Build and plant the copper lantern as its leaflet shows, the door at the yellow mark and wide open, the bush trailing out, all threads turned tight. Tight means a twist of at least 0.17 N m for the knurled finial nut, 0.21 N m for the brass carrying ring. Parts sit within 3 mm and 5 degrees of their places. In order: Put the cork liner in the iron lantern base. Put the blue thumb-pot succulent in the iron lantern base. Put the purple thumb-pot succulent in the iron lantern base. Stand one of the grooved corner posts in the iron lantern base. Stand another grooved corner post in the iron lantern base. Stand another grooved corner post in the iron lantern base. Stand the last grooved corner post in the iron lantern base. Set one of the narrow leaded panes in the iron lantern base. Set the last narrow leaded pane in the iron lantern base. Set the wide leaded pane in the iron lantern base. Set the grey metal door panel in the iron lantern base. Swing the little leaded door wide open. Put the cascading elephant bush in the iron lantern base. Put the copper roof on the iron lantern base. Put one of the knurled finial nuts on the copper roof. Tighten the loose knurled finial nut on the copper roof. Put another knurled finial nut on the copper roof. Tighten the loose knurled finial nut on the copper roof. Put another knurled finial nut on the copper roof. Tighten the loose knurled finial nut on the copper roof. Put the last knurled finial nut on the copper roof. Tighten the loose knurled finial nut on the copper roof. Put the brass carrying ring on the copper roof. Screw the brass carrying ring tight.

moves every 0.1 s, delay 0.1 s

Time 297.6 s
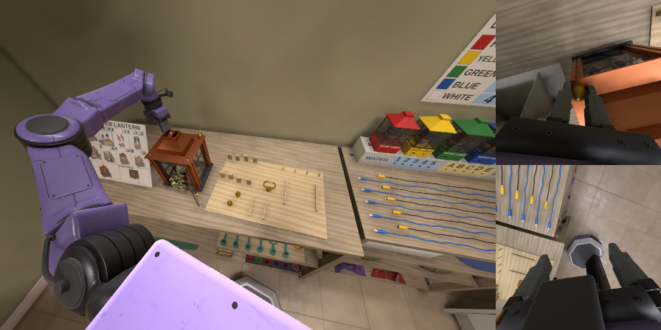C550 R652576271500600500533500406094e588509218 L407621399500600500580500440024e399559315 E526550

L500500500500501500521
hold
hold
hold
L503499497
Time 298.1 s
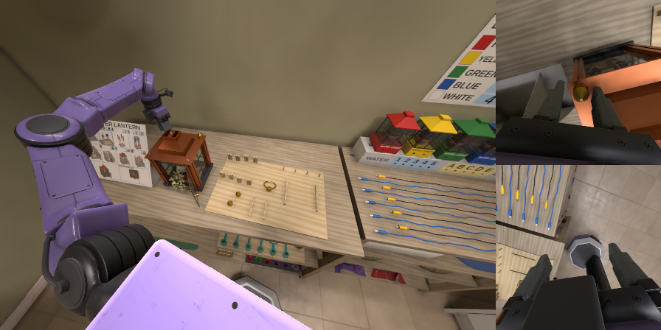C550 R652576271501600500533500406094e589509217 L407621399500600501580500439044e400559315 E526550

L503493497
L503485497
L504476497
L506471498
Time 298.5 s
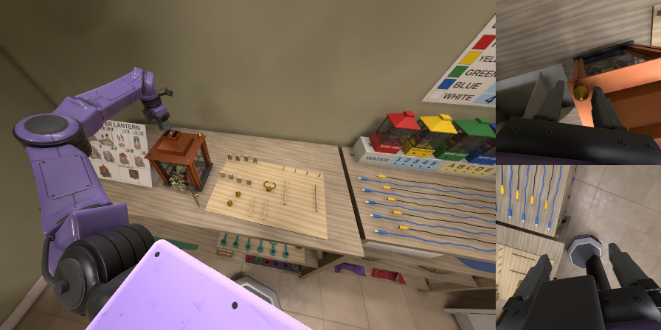C550 R652576271501600500533500406094e588509217 L407619398500600500579500439045e399558314 E526550

L516472499
L530473500
L548477497
L562481491
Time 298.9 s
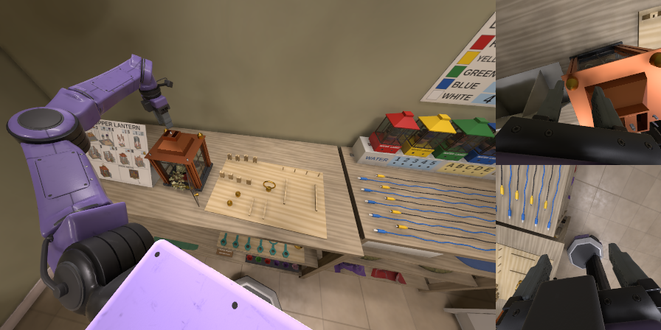C550 R652576271500600500533500406094e588509218 L412609399500600501579500439045e401555315 E526550

L571488483500499500500
L572496477500498500500
L570507471500498500500
L566516467500497499500
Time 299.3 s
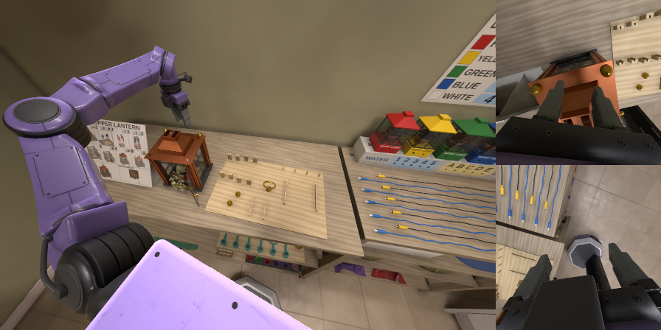C550 R652576271500600500533500406094e588509218 L435604394500600501580501440045e403550316 E526550

L562524464500497499500
L558529461499497499500
L555533459499497499500
L552537456499497499500
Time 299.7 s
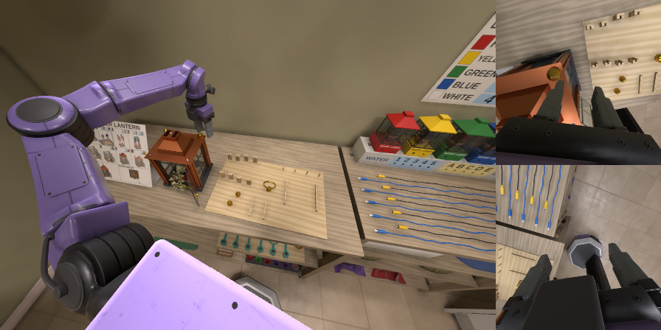C550 R652576271501600500533500406094e588509218 L458611382499600501582501443045e405551317 E526550

L550540455500497499500
L547542455500497499500
L545544455500497499500
L543545455499497499500
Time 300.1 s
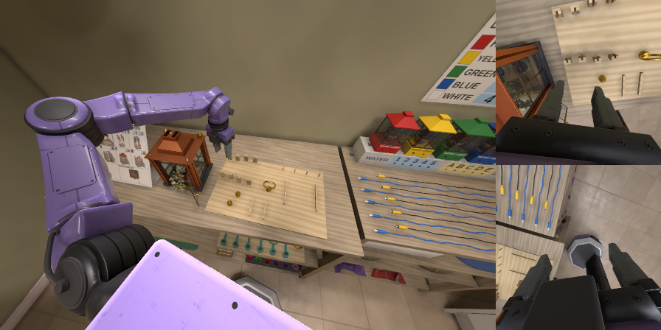C550 R652576271500600500533500406094e588509218 L476625366499600501584501446045e408553320 E526550

L543546455499497499500
L544546456500497499500
L544545458
L544542460500498499500
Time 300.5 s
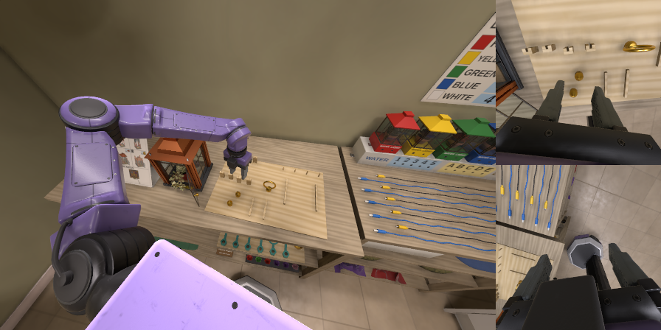C550 R652576271501600500533500406094e588509218 L491641351499600500586501449045e417556326 E526550

L540535466
L534528473
L525520482
L516513488
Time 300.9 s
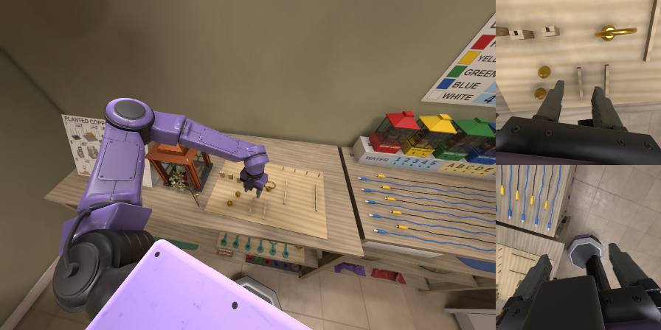C550 R652576271500600500533500406094e588509218 L505654338499600500587501451045e432560332 E526550

L508506494
hold
hold
L500500500
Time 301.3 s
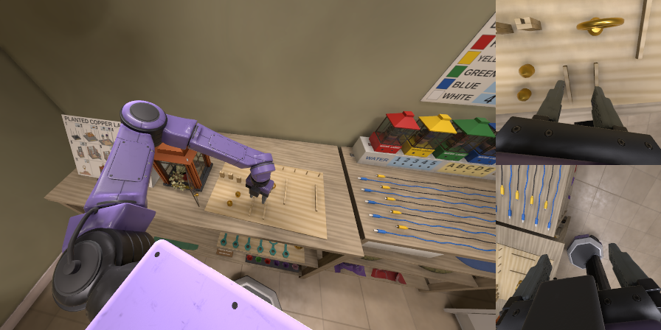C550 R652576271500600500533500406094e588509218 L510657335500600500587500451045e436562333 E526550

hold
hold
hold
L500500501
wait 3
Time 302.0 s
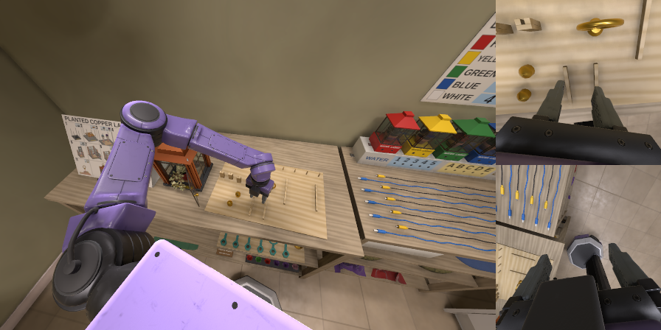C550 R652576271500600500533500406094e588509218 L510657335500600500587500451045e436562333 E526550

B500500501
B500500510
B500500527
R499500501 L498501501500499500500 B500500546
R497499503 B500500559
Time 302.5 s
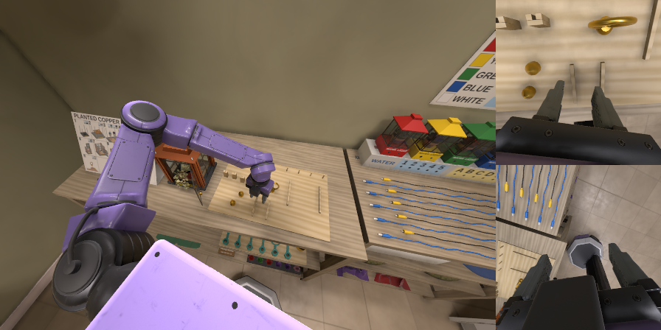C550 R652577271500600500533500406094e587509217 L510657335500600500587500451045e437562334 E526550

B500500563
R498499502 L498500500 B500500559
B500500548
B500500532
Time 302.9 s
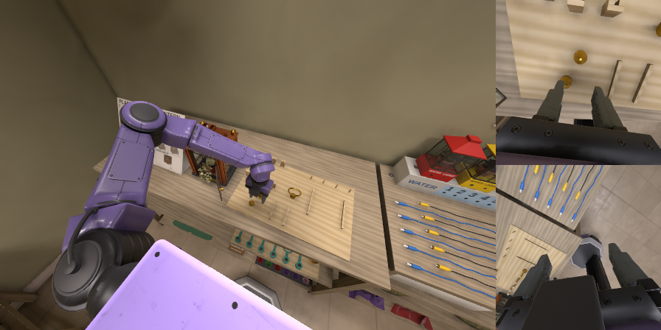C550 R652576271501600500533500406094e588509216 L510657335500600500587500451045e439562333 E526550

R502500497 L502499499
R502500497 L503499499
hold
hold
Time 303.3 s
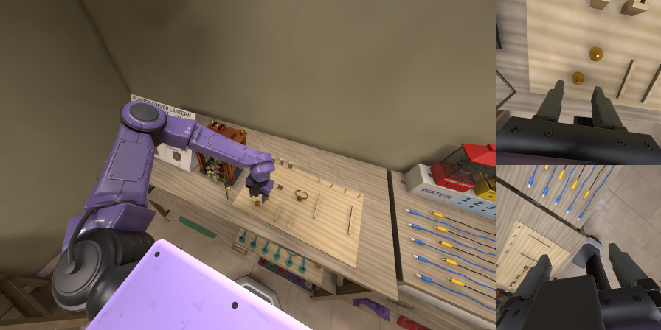C550 R652576271501600500533500406094e588509218 L510657335500600500587500451045e436562333 E526550

hold
R499500500
hold
L500500500
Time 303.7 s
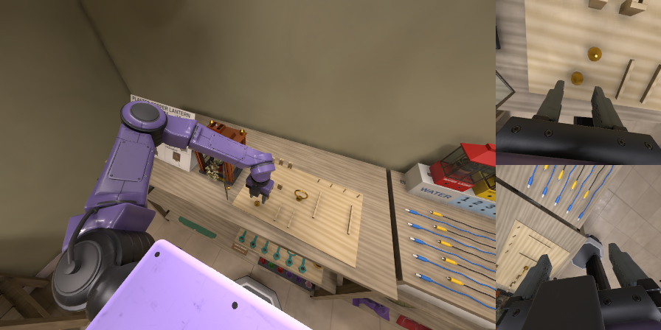C550 R652576271501600500533500406094e588509218 L510657335500600500587500451045e436562333 E526550

L500500500
hold
hold
L499501500
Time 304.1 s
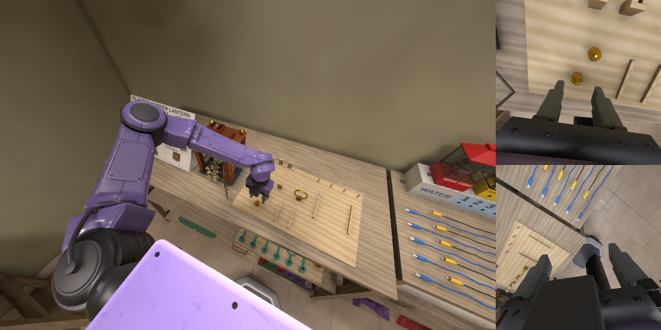C550 R652577271500600500533500406094e588509218 L510657335500600500587500451045e436562333 E526550

L499509500
L499518500500499500500
L499528500
L498532500500499500500
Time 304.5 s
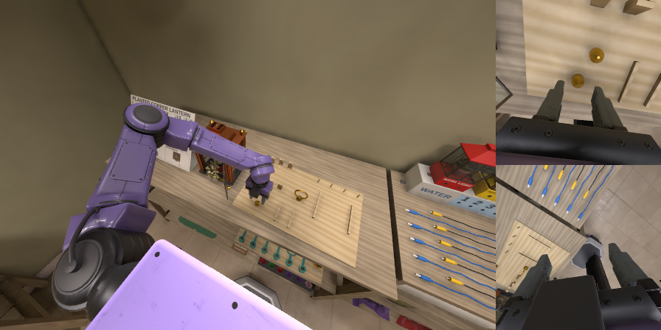C550 R652576271500600500533500406094e588509218 L510661335500600500588500452045e437563333 E526550

L498528501
L499520501
L500510500
hold
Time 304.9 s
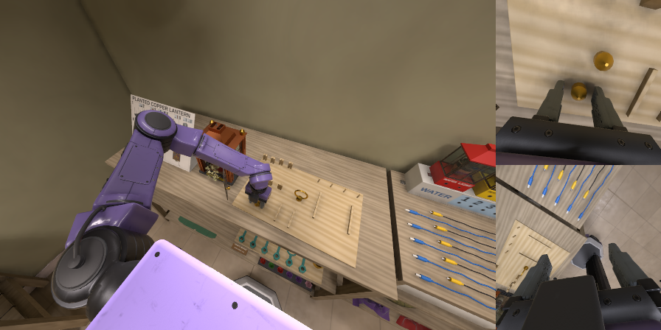C550 R652577271500600500533500406094e588509218 L509670335500600500588500452045e439569334 E526550

hold
hold
hold
L500500500500500500460
L500500500500500500460
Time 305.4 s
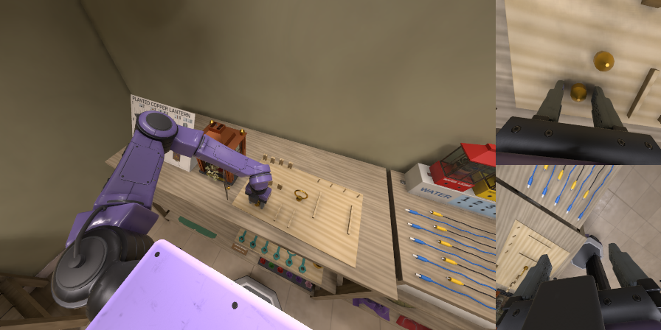C550 R652577271500600500533500406094e588509218 L509671335500600500588500452045e439569334 E526550

L500500500500500500460
hold
L500497500
L500492500
L498486501500498500500
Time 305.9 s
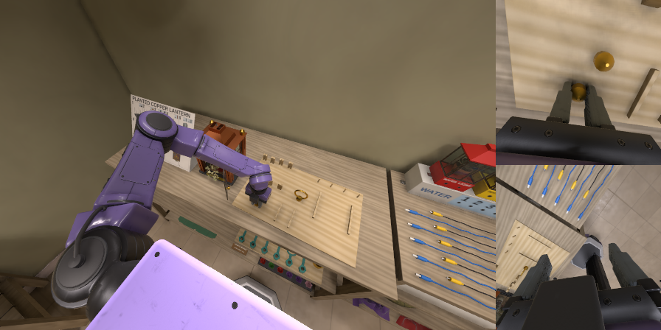C550 R652577271500600500533500406094e588509218 L509671335500600500588500452024e439569334 E526550

L494481503500496500500
L488471508500489500500
L482458512500480500500
L478446517500468500500
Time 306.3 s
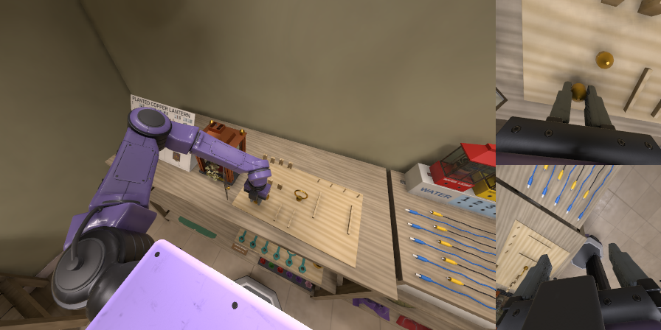C550 R652577271500600500533500406094e588509218 L507664336500600500590500457024e435566333 E526550

L476437519499457500500
L477435520499448500500
L478436520499444500500
L479441520500442501500
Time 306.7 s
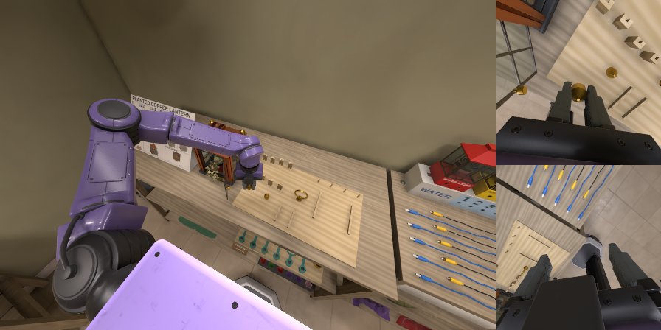C550 R652576271500600500533500406094e588509218 L499644343501600500600499503024e422558328 E526550

L478445522500442501500
L476450524500442501500
L472455526499442500500
L468461529500442500500
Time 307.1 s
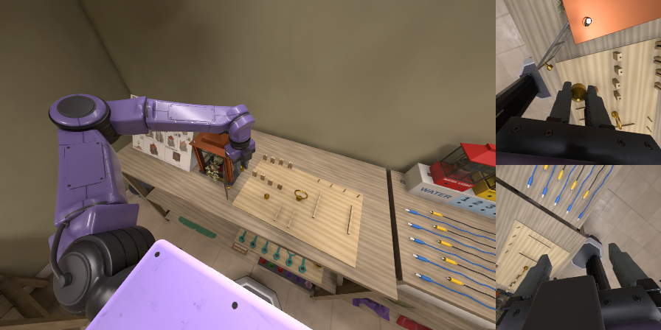C550 R652577271500600500533500406094e588509218 L491624351500600500574500568024e413553323 E526550

L463467531500442500500
L457475534500442501500
L452482535499441501500
L447489537500442501500
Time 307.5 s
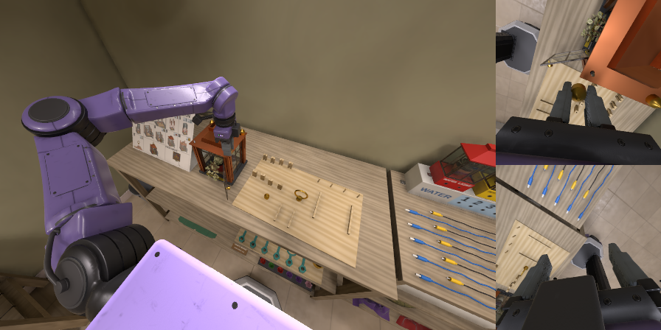C550 R652577271500600500533500406094e588509218 L479611361501600500511500599024e406552318 E526550

L442495539500443500500
L440501539500448500500
L441506537500455500500
L449508531500465501500
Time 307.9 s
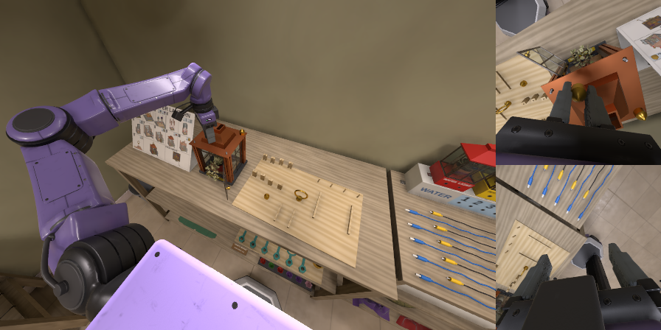C550 R652577271500600500533500406094e588509218 L459608374501600500445501584024e400556315 E526550

L459508524500476501500
L472508516500486501500
L484507510501493501500
L493506505
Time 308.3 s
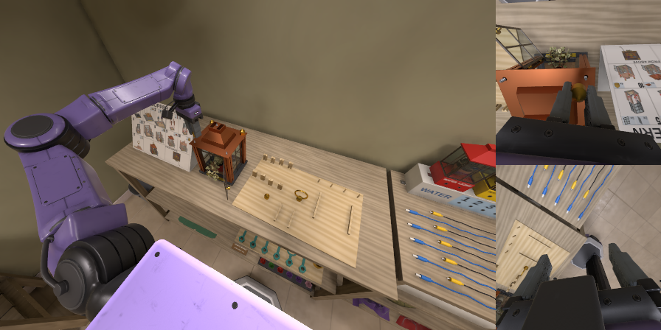C550 R652576271500600500533500406094e588509218 L444611384501600499420501560024e398558313 E526550

hold
L499501500
hold
hold
L500500499
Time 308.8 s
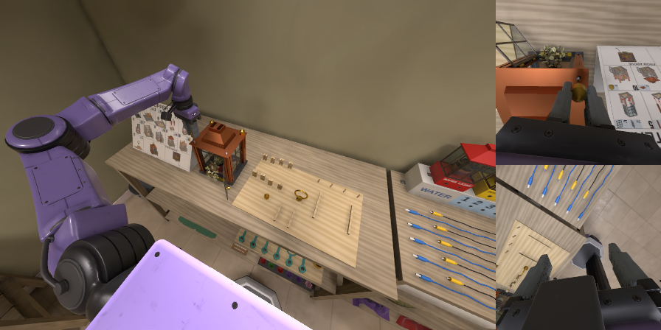C550 R652576271500600500533500406094e588509218 L442613385500600500419500558024e397559313 E526550

L500502499
L499504498
L499505498
L499506498
L499506498
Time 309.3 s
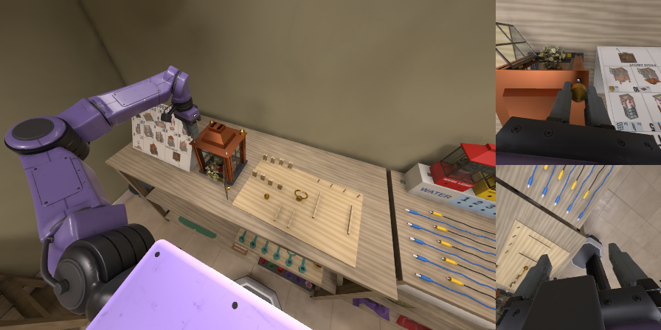C550 R652577271500600500533500406094e588509218 L442614384500600500419500558024e397559313 E526550

L499505498
L499505498
L499505498
L499506498
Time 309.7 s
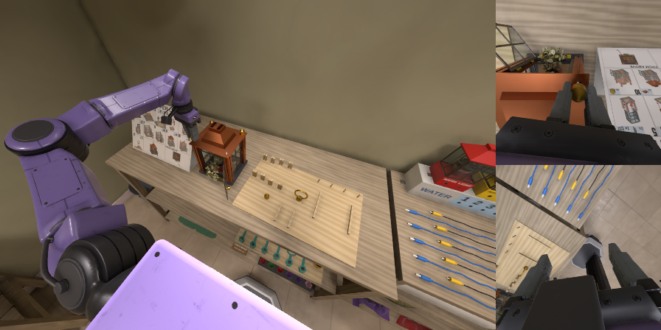C550 R652577271500600500533500406094e588509218 L441616384500600500419500558024e396560313 E526550

L500506499
L500507500
L500507500
L500506500
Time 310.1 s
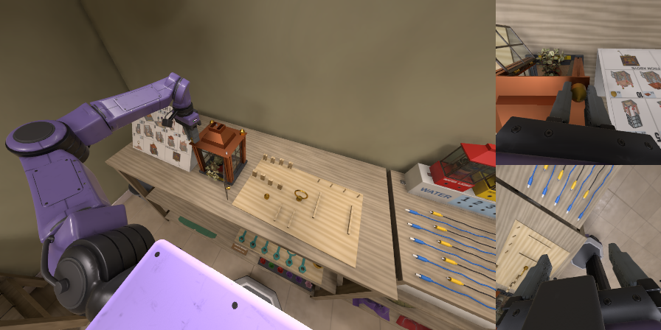C550 R652576271500600500533500406094e588509218 L441619383500600500419500558024e396561313 E526550

L500505500
hold
L500502500
hold
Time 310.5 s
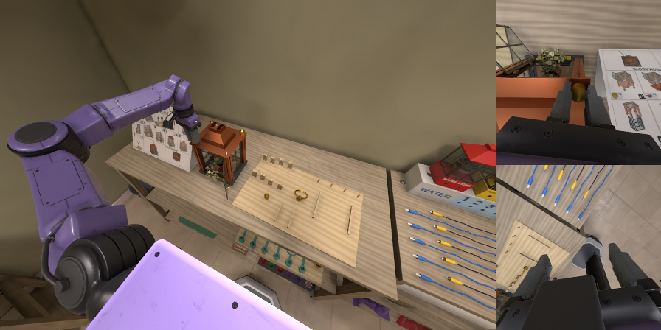C550 R652577271500600500533500406094e588509218 L441620384500600500419500558024e396562313 E526550

hold
L500502500500523500500
L499502500500547500500
L499502500500565500500
L499502500500569500500
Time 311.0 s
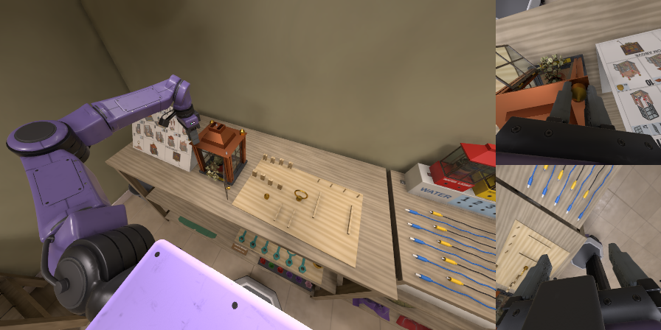C550 R652577271500600500533500406094e588509218 L441620384500600500443500582024e396561313 E526550

L499502500500570500500
L499502501500570500500
L499502501500570500500
L500502501501570500500
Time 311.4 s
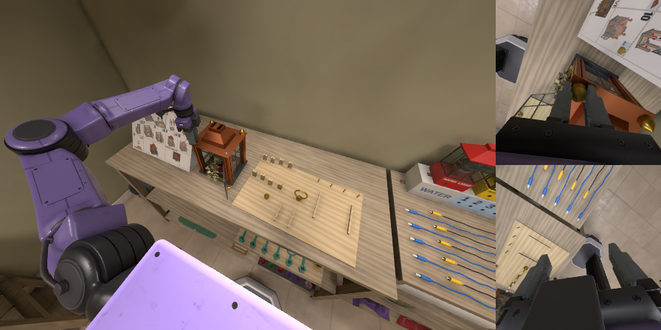C550 R652577271500600500533500406094e588509218 L441620384500600500524500597024e396560313 E526550

L500502501501569500500
L500502501500569500500
L499502501500570500500
L500502501501570500500
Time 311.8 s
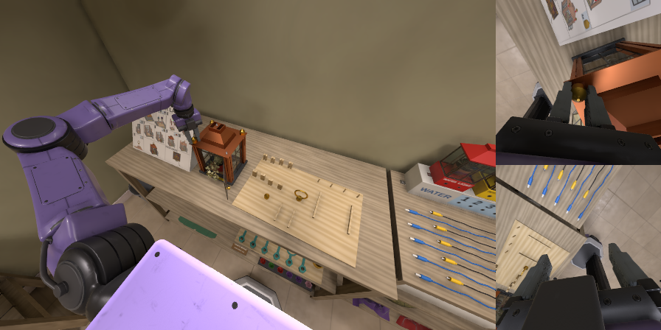C550 R652576271500600500533500406094e588509218 L441620384500600500589500546024e397559313 E526550

L500502501501570500500
L500502501500570500500
L500502501500570500500
L500502501500570500500
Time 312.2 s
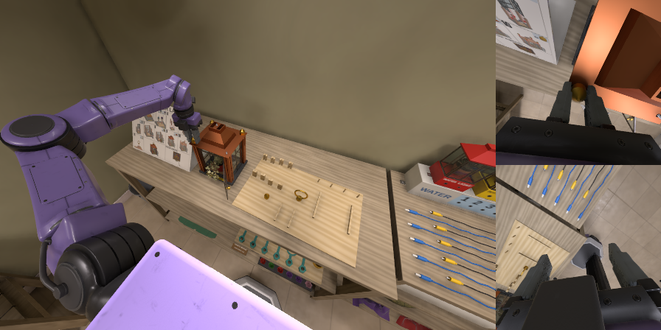C550 R652576271500600500533500406094e588509218 L441620384500600500593500463024e397558313 E526550

L500502501500570500500
L500501501500570500500
L500501501500570500500e499501499
L500501500500570500500
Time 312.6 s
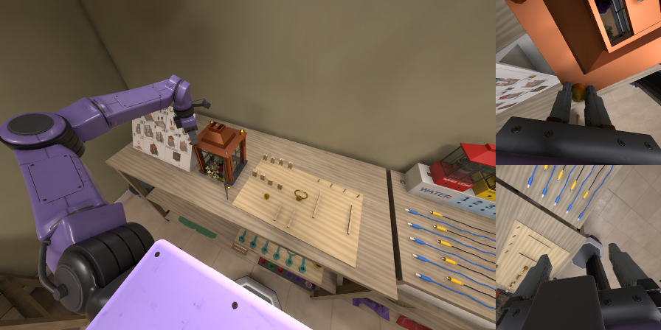C550 R652576271500600500533500406094e588509218 L441620384500600500533500406024e397557313 E526550

L500501500500569500500
L500501500500569500500
L500501500500569500500
L500501500500569500500
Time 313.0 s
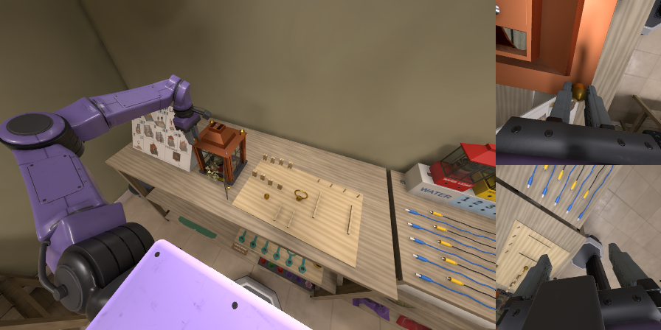C550 R652576271500600500533500406094e588509218 L441620383500600500451500413024e397556313 E526550

L500501500500569500500
L500501500500565500500
L500501500500546500500
hold
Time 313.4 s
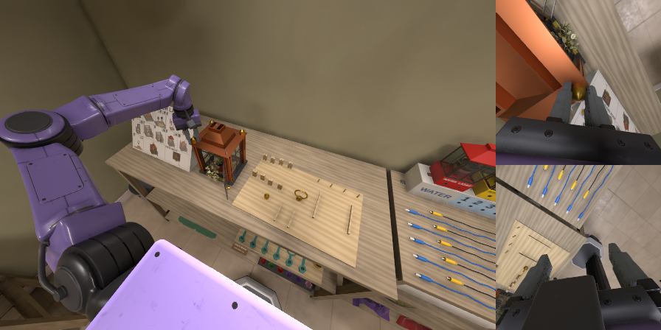C550 R652576271500600500533500406094e588509218 L441620383500600500403500477024e398555312 E526550

L500501500500507500500
hold
hold
L500500500500476500510
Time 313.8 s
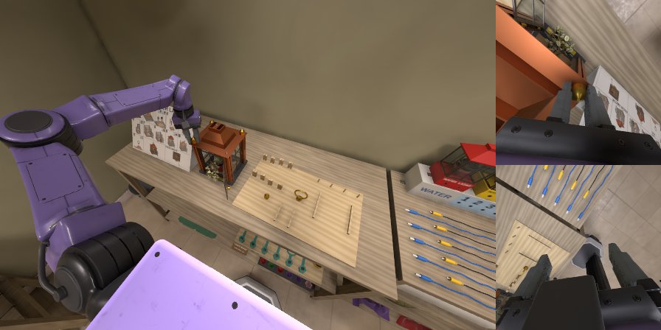C550 R652576271500600500533500406094e588509218 L441620383500600500401500489024e398555312 E526550

L500499500500453500506
L500498500500436500500
L500497500500433500500
L499496500500432500500
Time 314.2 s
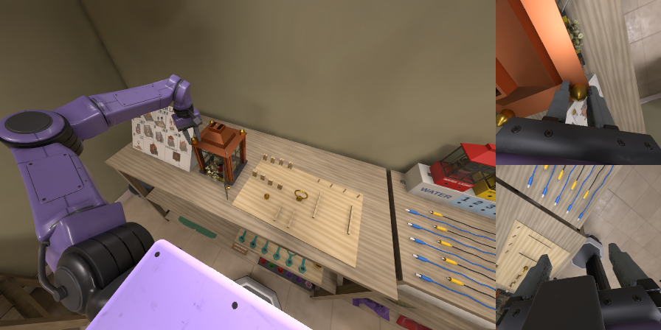C550 R652576271500600500533500406094e588509218 L441620383500600500421500439030e398555312 E526550

L499496500500432500500
L500496500500432500500
L500496500500432500500
L500497500500432500500
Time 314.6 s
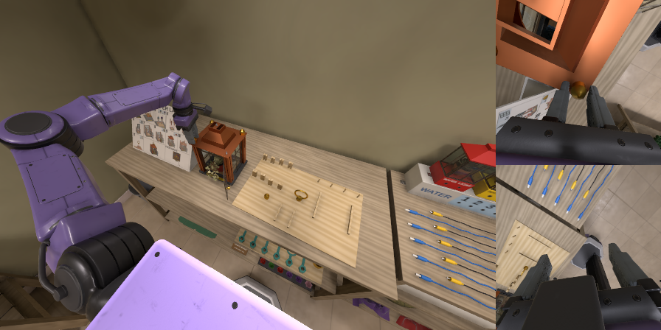C550 R652576271500600500533500406094e588509218 L441619383500600500493500400030e397556312 E526550

L500498500500432500500
L500500500500433500500
L500500500500433500500
L500500500500432500500
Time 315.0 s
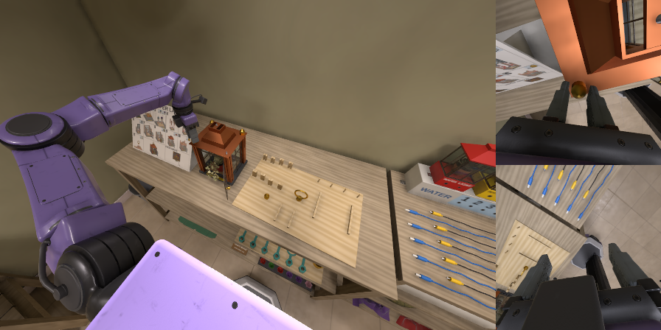C550 R652576271500600500533500406094e588509218 L441618383500600500569500428030e397556312 E526550

L500500500500432500500
L500500500500432500500
L500500500500435500500
L500499500500448500500
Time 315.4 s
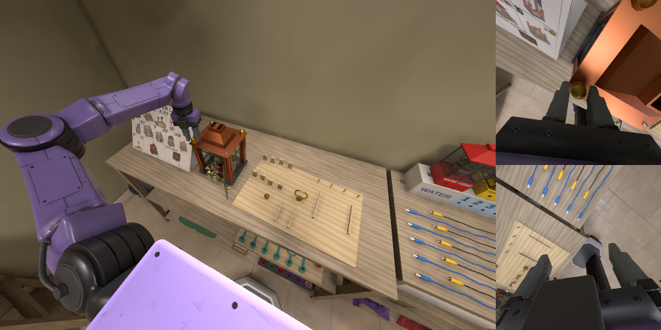C550 R652576271500600500533500406094e588509218 L441618384500600500600500503030e397558312 E526550

L500500499500463500500
L500500499500473500500
L500500500500477500500
L500500500500478500500
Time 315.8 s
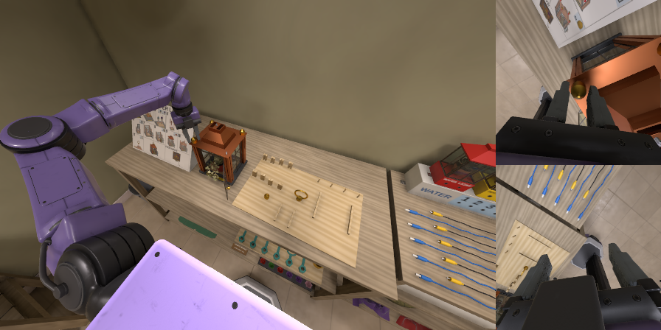C550 R652576271500600500533500406094e588509218 L441618383500600500587500549030e396558312 E526550

L500500500500475500500
L500500500500462500500
L500499500500448500500
L500499500500437500500
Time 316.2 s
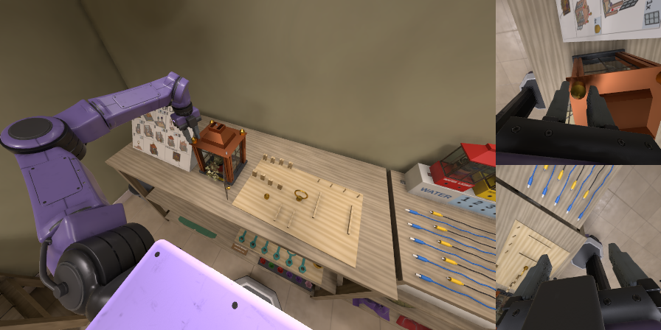C550 R652576271500600500533500406094e588509218 L441618383500600500563500578030e396559312 E526550

L500500500500433500500
L500500499499432500500
L500500499499432500500
L500501500500433500500
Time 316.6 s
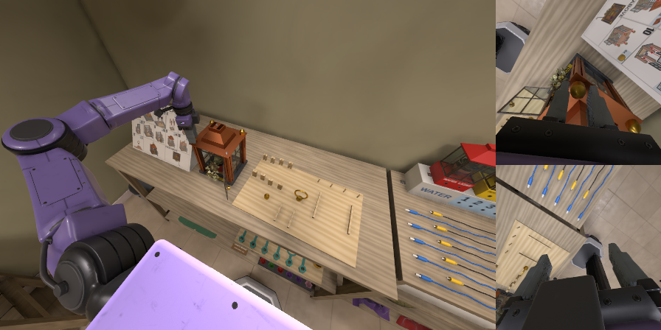C550 R652576271500600500533500406094e588509218 L441618383500600500486500599030e396560312 E526550

L500504500500433500500
L500506500500433500500
L500506500500436500500
L501504500500455500500
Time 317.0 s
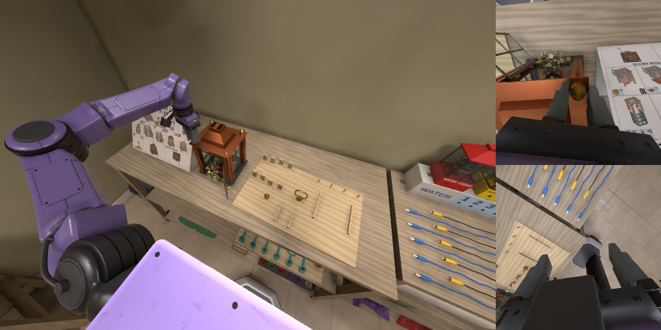C550 R652576271500600500533500406094e588509218 L441619383500600500417500557030e396561313 E526550

hold
L500501500
L500500500500499500500
hold
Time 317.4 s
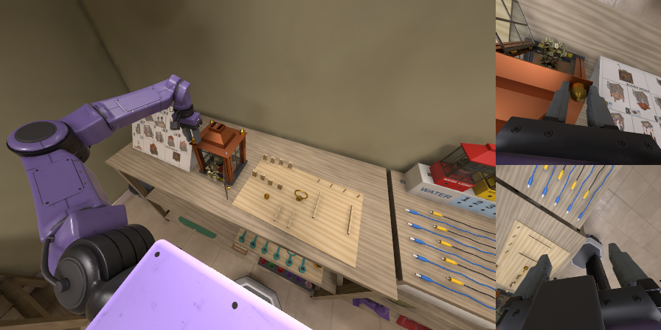C550 R652576271500600500533500406094e588509218 L441620383500600500405500530030e396561313 E526550

hold
L500500500500524500470e499504500
L500500500500547500500
L500500500500564500500
L500500500500567500500
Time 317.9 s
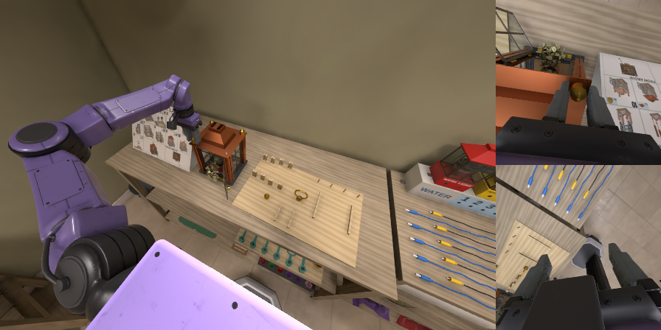C550 R652577271500600500533500406094e588509218 L441620383500600500415500552030e396562313 E526550

L500500500500567500500
L500500500500567500500
L499500500500568500500
L499500501500568500500
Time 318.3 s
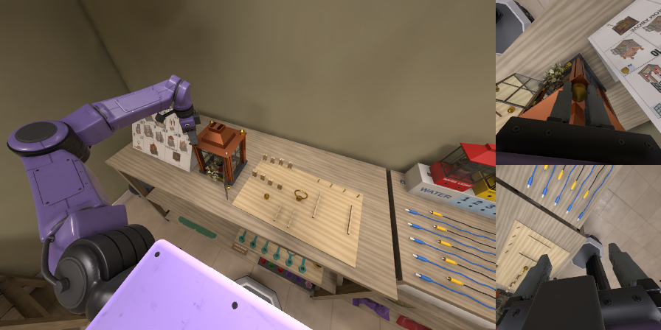C550 R652577271500600500533500406094e588509218 L441620383500600500480500598023e396561313 E526550

L499500501500568500500
L499500501501568500500
L499500501501568500500
L499500501500565500500
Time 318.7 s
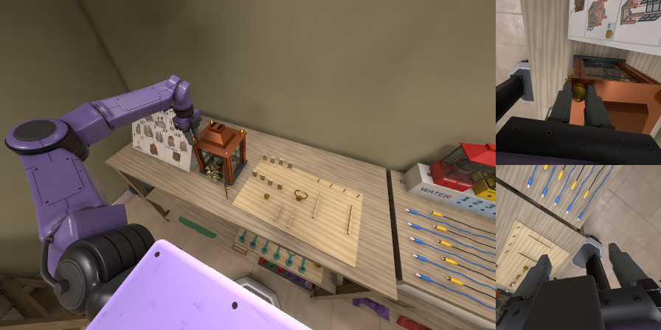C550 R652577271500600500533500406094e588509218 L441620383500600500560500580023e396560313 E526550

L500500501500552500500
L500500501500537500500
L500500501501527500500
L500500501501523500500
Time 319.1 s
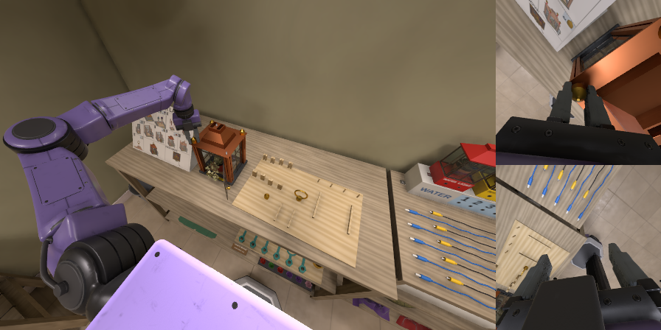C550 R652577271500600500533500406094e588509218 L441620383500600500597500525023e397559313 E526550

L500500501500522500500
L500500501500525500500
L500500501500538500500
L500500501500553500500
